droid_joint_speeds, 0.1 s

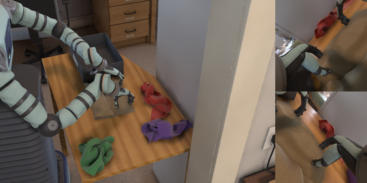R joints 36 25 -30 92 45 -79 45, 553 -121 813, 3 1 -100, 95 32 3, 49, tips 12 9 104, 18 70 105, 3 70 105. L joints 55 26 -61 91 44 -90 97, 532 39 813, 3 0 -100, -100 3 -3, 48, tips 12 -9 104, 18 -70 105, 3 -69 105. Torso joints 255. Base. Camera 367 -1332 1877, 16 76 -63, 98 -20 0

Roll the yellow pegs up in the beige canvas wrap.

[-0.01, 0.01, 0.00, 0.01, 0.01, 0.00, 0.00, 0.54, 0.005, 0.049, -0.005, 0.000, -0.030, -0.005, 0.000, -0.016, 0.000, 0.00, 0.00, 0.00, -0.01, 0.00, 0.01, -0.01, 0.43, 0.001, -0.013, -0.001, 0.000, 0.000, 0.000, 0.000, 0.000, 0.000, -0.001, 0.000, 0.000, 0.00]
